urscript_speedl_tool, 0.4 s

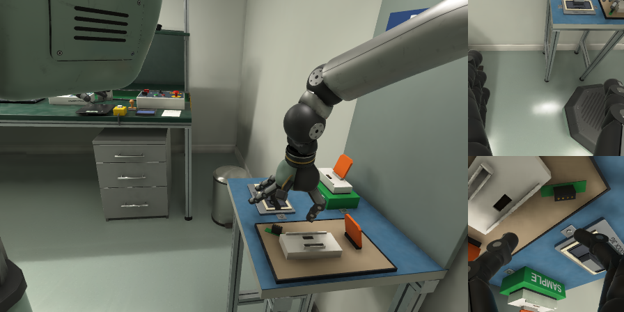R 166 356 520, 11 97 20, -88 0 48, 62, tips 0 -41 145, 23 99 132, 0 39 147, -23 102 129. L -403 161 791, 83 55 6, 7 0 -100, 126, tips 0 76 145, 23 -74 147, 0 -74 147, -23 -74 147. Base. Camera 425, 3 40 92, 100 -7 0

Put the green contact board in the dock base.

speedl(in_tool([0.019, 0.019, -0.005, 0.01, 0.55, -0.04]), a=5) # right
rq_move(190) # right
set_thumb([0.000, 0.030, -0.005]) # right
set_index([0.000, -0.006, 0.006]) # right
set_middle([0.000, -0.042, -0.007]) # right
set_ring([0.000, -0.005, 0.005]) # right
speedl(in_tool([0.000, 0.000, 0.000, 0.00, 0.00, 0.00]), a=5) # left
rq_move(0) # left
set_thumb([0.000, 0.000, 0.000]) # left
set_index([0.000, 0.000, 0.000]) # left
set_middle([0.000, 0.000, 0.000]) # left
set_ring([0.000, 0.000, 0.000]) # left
set_base([0.000, 0.000, 0.000])
